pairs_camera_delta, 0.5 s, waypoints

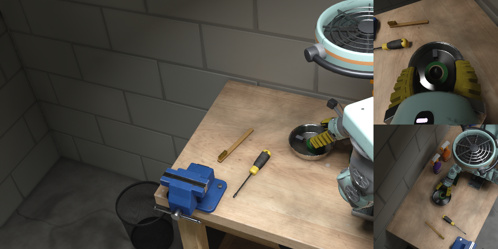R 433 29 1723, -56 22 80, 56 -61 56, 62. Camera 1332, -12 -72 -68

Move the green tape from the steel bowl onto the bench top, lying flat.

position x=-11 y=+17 z=+24 rotation rx=+0.1 ry=+0.1 rz=+0.1 grip=-1
